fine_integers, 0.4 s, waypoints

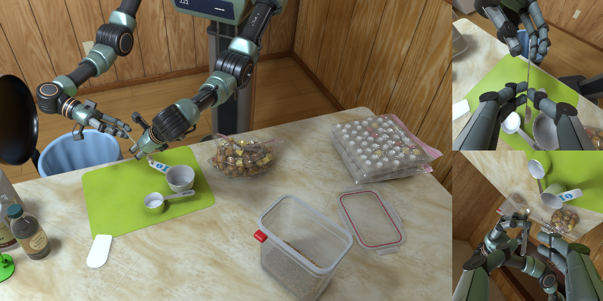R 617 -6 223, -12 95 -29, -76 -28 -59, 30, tips 0 -24 145, 12 23 146, -12 23 146. L 624 60 194, -15 -62 -77, -98 19 4, 0, tips 0 6 145, 12 -7 146, -12 -7 146. Camera 1221 633 974, -63 -32 -71, -45 89 0
61692,-645,22328,-17845,7359,7059,3019,0,-2411,14541,1152,2294,14642,-1152,2342,14627,62426,6049,19404,16265,-19375,5448,0,0,640,14490,1151,-687,14616,-1152,-685,14643

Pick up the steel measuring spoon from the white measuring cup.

59532,-858,24059,-13438,8636,10509,3080,0,-2407,14547,1151,2254,14640,-1151,2390,14644,60407,5469,21326,14886,-17476,7151,0,0,-693,13778,1152,347,14148,-1152,490,14136
